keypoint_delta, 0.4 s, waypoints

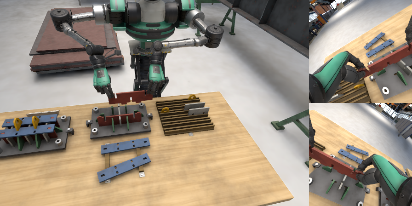R -192 605 700, 17 98 -1, 20 -4 -98, 2, tips 15 39 124, 23 56 125, 10 55 125, -10 43 56, -22 42 51. L 1 603 737, -16 98 -7, -19 4 98, 2, tips 16 -37 124, 24 -54 126, 9 -54 125, -11 -43 56, -22 -42 51. Base. Camera 794, 3 68 73, 100 -4 0

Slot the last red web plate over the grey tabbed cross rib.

R432523508500499496498500505t504529486i498487494m495485492r500500501l501500500 L432522508501499494500499502t504471486i496516493m496513493r500500500l501500500 B500500500
